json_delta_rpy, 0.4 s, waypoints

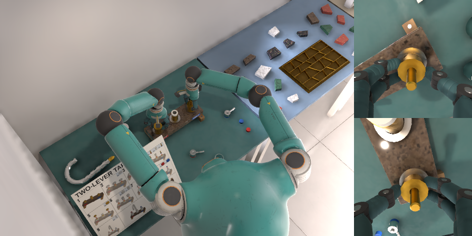R 569 -13 101, 0 0 -100, 99 13 0, 32, tips 0 -24 145, 12 24 146, -12 26 146. L 496 172 101, 0 0 -100, 19 98 0, 32, tips 0 24 145, 12 -25 146, -12 -24 146. Base. Camera -348 316 1545, 51 -14 -85, -26 -97 1

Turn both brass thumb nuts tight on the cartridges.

{"right": {"position": {"x": -0.3, "y": 0.3, "z": 0.1}, "rotation": {"roll": 0.1, "pitch": 0.0, "yaw": -49.6}, "grip": 0.13, "thumb": {"thumb_x": 0.0, "thumb_y": 20.9, "thumb_z": -7.9}, "index": {"index_x": 0.0, "index_y": -17.6, "index_z": -5.5}, "middle": {"middle_x": 0.0, "middle_y": -16.8, "middle_z": -4.4}}, "left": {"position": {"x": 0.4, "y": -0.6, "z": -0.1}, "rotation": {"roll": -0.1, "pitch": 0.0, "yaw": -50.3}, "grip": 0.13, "thumb": {"thumb_x": 0.0, "thumb_y": -20.2, "thumb_z": -7.6}, "index": {"index_x": 0.0, "index_y": 18.0, "index_z": -5.5}, "middle": {"middle_x": 0.0, "middle_y": 14.9, "middle_z": -4.7}}, "base": {"forward": 0.1, "left": -0.1, "turn_left": 0.0}}
